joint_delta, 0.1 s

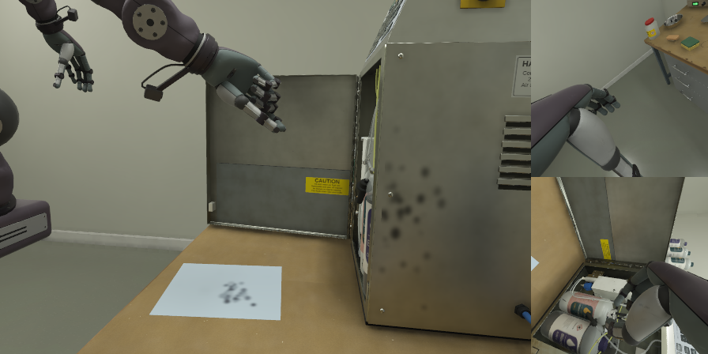R joints 36 -32 -30 134 -5 -1 -86, 124 -697 285, -11 -76 -64, 99 -14 0, 11, tips 15 22 140, 15 61 141, 6 35 80, -9 32 70, -22 32 63. L joints -27 18 18 94 129 -63 -121, 482 -79 369, 0 0 -100, -100 0 0, 114, tips 15 24 137, 21 -109 141, 4 -109 141, -13 -110 136, -28 -111 118. Torso joints 520. Camera -512 -779 309, 97 15 -17, 16 -99 2

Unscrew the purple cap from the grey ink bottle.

R484505481490495501498501t500500500i500500500m500500500r500500500l500500500
